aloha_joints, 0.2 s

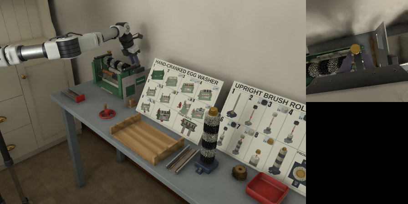R joints 25 97 -93 69 -89 71 19, 932 140 973, 31 14 -94, 44 -90 1, 32. Torso joints 657. Base. Camera 572 -1266 1529, 27 83 -49, 95 -32 0
[0.430, 1.698, -1.630, 1.204, -1.555, 1.232, 0.335, 0.29, 0.657, 0.000, 0.000, 0.000]

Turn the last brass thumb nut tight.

[0.352, 1.682, -1.628, 1.051, -1.542, 1.241, 0.257, 0.29, 0.657, 0.000, 0.000, 0.001]
